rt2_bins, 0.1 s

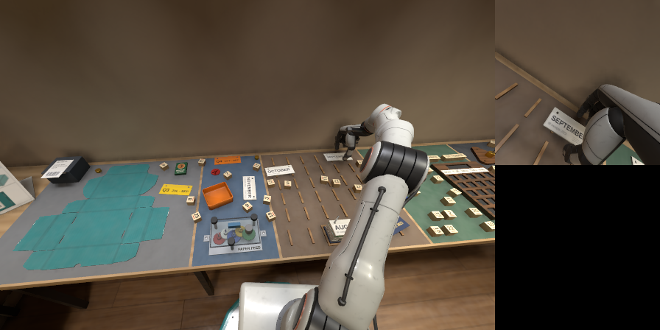R 783 -308 810, -7 -1 -100, 99 10 -7, 46, tips 22 20 175, 21 112 177, 9 62 105, -14 57 94, -30 56 84. Base. Camera 25 158 1433, 72 2 -70, 3 -100 0

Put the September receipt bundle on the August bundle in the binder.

0 128 128 127 128 128 128 170 128 128 128 128 128 128 128 128 128 128 128 128 128 128 128 128 128 128
